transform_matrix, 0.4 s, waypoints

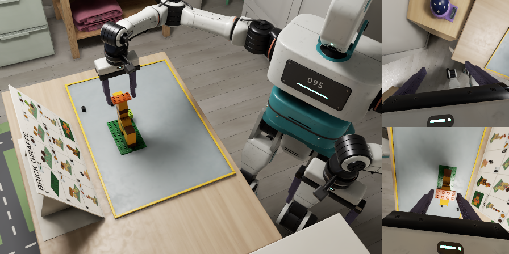R 423 -527 198, -1 0 -100, 88 -47 -1, 74. L 475 180 285, 0 0 -100, 0 -100 0, 128. Base. Camera 1082 162 1193, -54 -33 -77, -58 81 6
right matrix: 0.475 0.880 -0.009 0.423 0.880 -0.475 -0.002 -0.527 -0.006 -0.007 -1.000 0.198; gripper: 0.074
left matrix: 1.000 0.001 0.000 0.475 0.001 -1.000 0.000 0.180 0.000 0.000 -1.000 0.285; gripper: 0.128
base: 0.000 0.000 0.000

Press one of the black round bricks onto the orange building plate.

right matrix: 0.666 0.746 -0.007 0.404 0.746 -0.666 0.000 -0.561 -0.005 -0.006 -1.000 0.216
left matrix: 1.000 0.001 0.000 0.475 0.001 -1.000 -0.001 0.180 0.000 0.001 -1.000 0.284
